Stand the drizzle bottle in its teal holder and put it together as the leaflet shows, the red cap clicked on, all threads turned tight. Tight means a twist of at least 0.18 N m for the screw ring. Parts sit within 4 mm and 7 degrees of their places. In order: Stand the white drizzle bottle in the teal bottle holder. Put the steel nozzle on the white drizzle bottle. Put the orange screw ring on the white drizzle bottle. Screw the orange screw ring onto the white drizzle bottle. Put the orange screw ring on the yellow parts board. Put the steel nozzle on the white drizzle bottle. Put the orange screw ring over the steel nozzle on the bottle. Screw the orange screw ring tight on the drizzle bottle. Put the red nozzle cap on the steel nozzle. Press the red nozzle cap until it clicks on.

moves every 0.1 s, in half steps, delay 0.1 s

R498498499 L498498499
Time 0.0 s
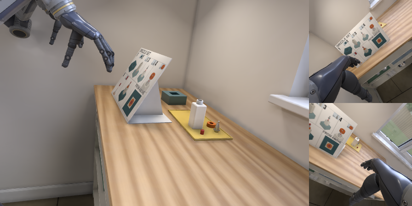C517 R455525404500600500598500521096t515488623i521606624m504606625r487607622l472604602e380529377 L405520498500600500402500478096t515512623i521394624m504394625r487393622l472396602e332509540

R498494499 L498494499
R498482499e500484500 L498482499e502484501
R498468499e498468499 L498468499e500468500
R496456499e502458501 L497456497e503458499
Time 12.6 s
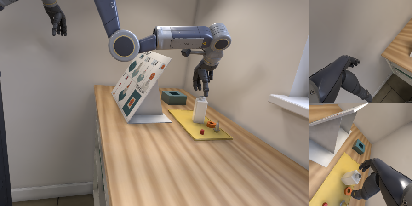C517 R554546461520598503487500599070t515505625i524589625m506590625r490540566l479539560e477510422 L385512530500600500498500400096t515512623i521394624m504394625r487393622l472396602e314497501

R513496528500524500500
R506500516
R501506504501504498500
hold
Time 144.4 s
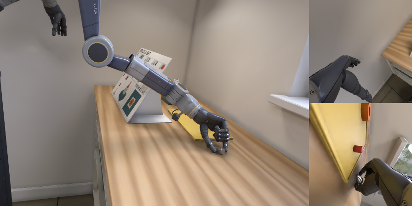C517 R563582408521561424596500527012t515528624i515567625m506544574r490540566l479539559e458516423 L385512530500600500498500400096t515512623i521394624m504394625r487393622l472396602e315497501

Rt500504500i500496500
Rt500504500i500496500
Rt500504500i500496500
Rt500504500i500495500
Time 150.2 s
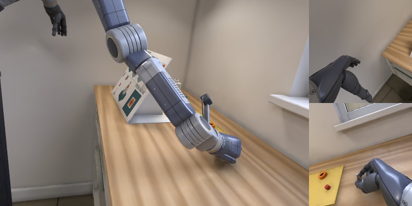C517 R563579406511561578599500486003t515534624i515561625m506544565r490542559l479541553e481507406 L385512530500600500498500400096t515512623i521394624m504394625r487393622l472396602e315497501

Rt500499500i500501500m500500499l500500499
Rt500498500i499502500m500500499l500500499
Rt500497500i500503500
Rt500496500i500504500
Rt500492500i500507500m500499504r500498503l501499503
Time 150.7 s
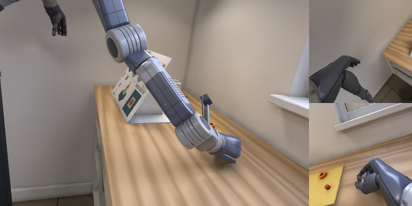C517 R563579406511561578599500486009t515530624i516564625m506544565r490542559l478541552e481507406 L385512530500600500498500400096t515512623i521394624m504394625r487393622l472396602e315497501

R498498499m500499505r500498504l501499504
Rr500500504l500499502
Rm500500502r500500503l500500502
Rm500500502
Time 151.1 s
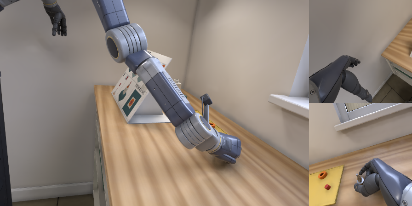C517 R563579406511561578599500486017t515524624i515570625m506543570r490541563l478539556e481507406 L385512530500600500498500400096t515512623i521394624m504394625r487393622l472396602e315497501

Rm500500502r500500502l500500502
Rm500500502r500500502l500500502
Rm500500502
Rm500500502r500499501l500500501
R498496499l501500501
R498488499m500501502
R498476499m500501501
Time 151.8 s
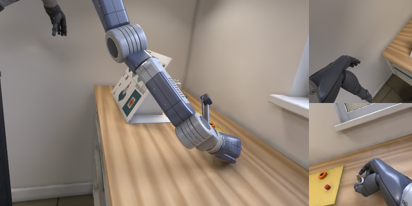C517 R563579406511561578599500486018t515524624i515570625m506543573r490540566l478539559e481507406 L385512530500600500498500400096t515512623i521394624m504394625r487393622l472396602e315497501

R499460498
R498450499
R498446499
R498450499
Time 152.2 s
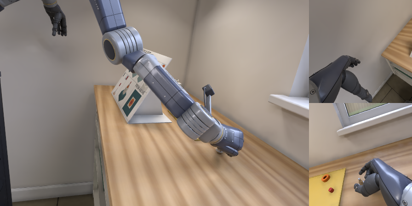C517 R563571406511562578599500486018t515524624i515570625m506543574r490540566l479539559e477510411 L385512530500600500498500400096t515512623i521394624m504394625r487393622l472396602e315497501

R498470499
R498490499
hold
hold
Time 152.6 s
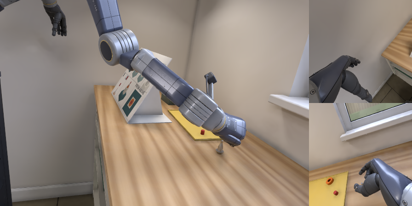C517 R563564406511562578599500486018t515524624i515570625m506543574r490540566l479539559e475511413 L385512530500600500498500400096t515512623i521394624m504394625r487393622l472396602e315497501

Rt500499500i500502500m500500501
Rt500491502i501510502m499500509
Rt500479502i502519502m498513534
Rt500471499i505528499m498542547
Rt500474497i507523497m499554537
